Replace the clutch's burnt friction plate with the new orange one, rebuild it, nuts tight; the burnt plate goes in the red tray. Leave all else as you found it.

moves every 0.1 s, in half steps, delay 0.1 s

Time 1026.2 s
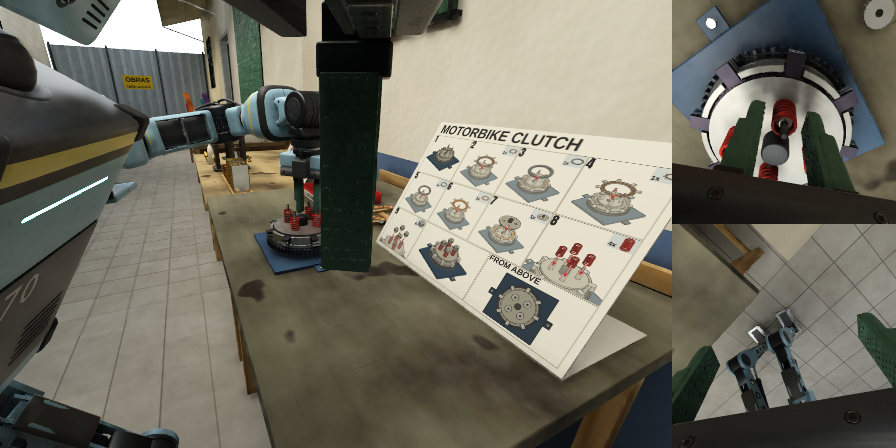C521 R501513266500600501486501401110e465494206 L487556418500600500594500465031e427513466

L500500500500500500477
hold
hold
hold
hold
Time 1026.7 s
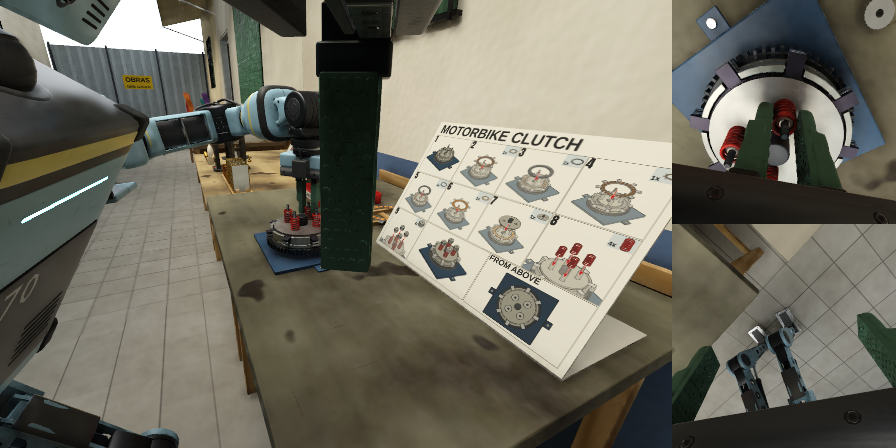C521 R501513266500600501486501401110e465494206 L487556418500600500594500465018e427513466

hold
L500480500
L500460500
L500444500
L504442498e505472493
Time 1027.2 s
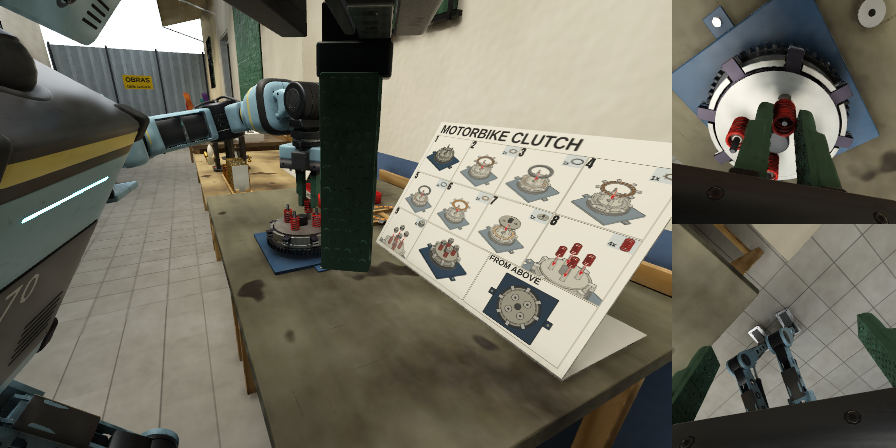C521 R501513266500600501486501401110e465494206 L486551418500600500594500465018e427511466

L514446480e520468484
L526456459500500500500
L542474438
L551490423
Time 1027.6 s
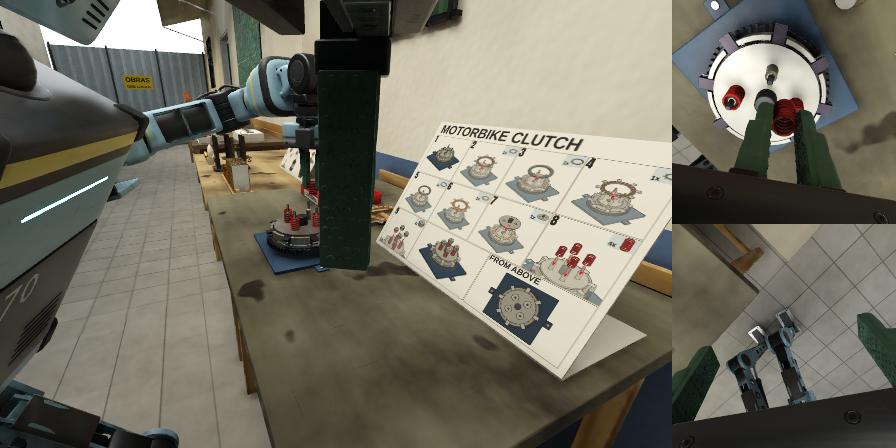C521 R500513266501600501486501401110e465494206 L490540412500600500594500466018e432505462

L554500418
L556502418
L554510418e562492434
L551522423e554498436
